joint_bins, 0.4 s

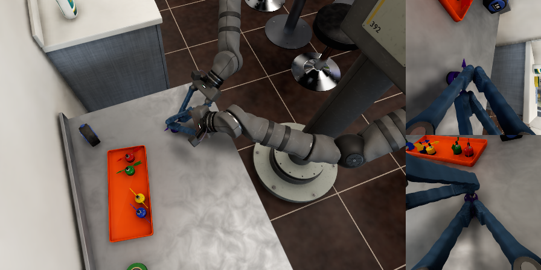R joints 70 45 -104 101 17 -49 -78, 671 -181 34, 81 20 -55, 24 -97 0, 0. L joints 47 -2 -52 62 46 -44 -106, 717 -170 54, 60 -60 -54, 0 -67 75, 0. Camera 828 273 884, -21 -38 -90, -89 45 1

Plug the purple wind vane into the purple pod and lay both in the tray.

129 129 128 130 130 127 127 0 129 132 130 143 129 113 139 0
